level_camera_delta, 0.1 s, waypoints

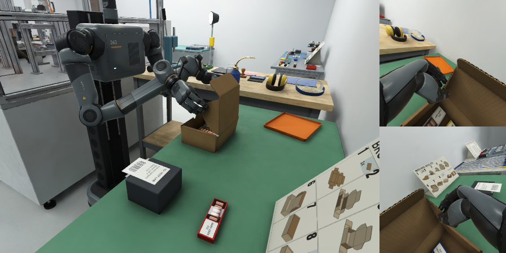R 61 272 726, 82 57 -7, -8 0 -100, 2, tips 17 40 123, 25 61 124, 6 57 125, -13 53 121. L 172 276 898, 39 58 -72, -88 0 -47, 16, tips 17 -31 123, 25 -63 125, 6 -63 124, -14 -63 121. Base. Camera 1275, 1 44 90, 100 -3 0

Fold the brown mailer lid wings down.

R494505506500498500498t499503499i500496499m500500500r500500500 L493504504500500500499t500500500i499503499m500500499r500500500 B500500500
